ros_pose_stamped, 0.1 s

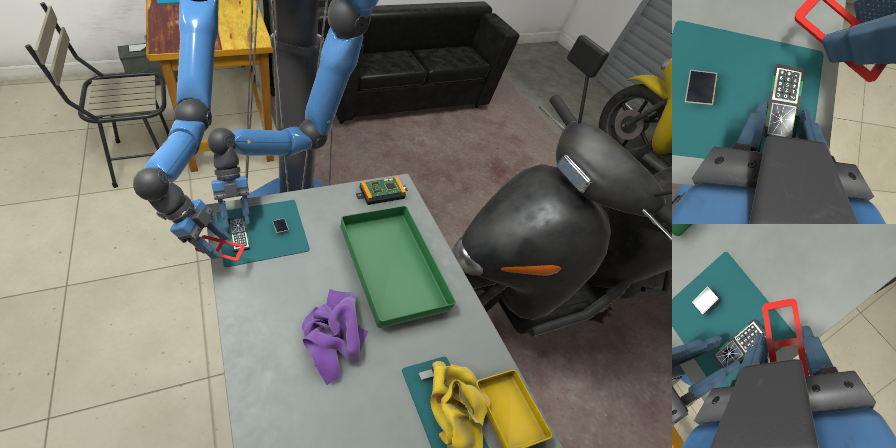R 647 58 897, -3 58 -82, 100 5 0, 50. L 529 47 853, 51 33 -79, 54 -84 0, 47. Base. Camera 1146 445 1741, -62 -11 -78, -28 96 8
right_pose: {position: {x: 0.6468, y: 0.0579, z: 0.8972}, orientation: {x: -0.658, y: -0.688, z: -0.208, w: 0.221}}
right_gripper: {position: 0.0503}
left_pose: {position: {x: 0.5285, y: 0.0474, z: 0.8528}, orientation: {x: -0.909, y: -0.267, z: -0.307, w: 0.092}}
left_gripper: {position: 0.0471}
base: {forward: 0.0000, left: 0.0000, turn_left: 0.000}

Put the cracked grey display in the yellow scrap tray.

right_pose: {position: {x: 0.6466, y: 0.0578, z: 0.8972}, orientation: {x: -0.659, y: -0.688, z: -0.209, w: 0.221}}
right_gripper: {position: 0.0406}
left_pose: {position: {x: 0.5299, y: 0.0477, z: 0.8459}, orientation: {x: -0.907, y: -0.267, z: -0.312, w: 0.093}}
base: {forward: -0.0001, left: -0.0001, turn_left: 0.000}
